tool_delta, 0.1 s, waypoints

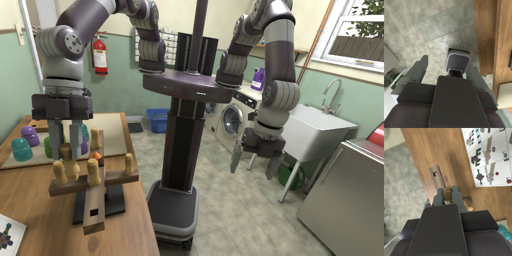R -234 261 317, 11 93 -35, -96 1 -27, 23. L 219 312 397, 0 100 0, -99 0 10, 94. Base. Camera 1351, 7 45 89, 99 -15 0

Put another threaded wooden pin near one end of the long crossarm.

R538464525501501498477 L500501500 B500499501
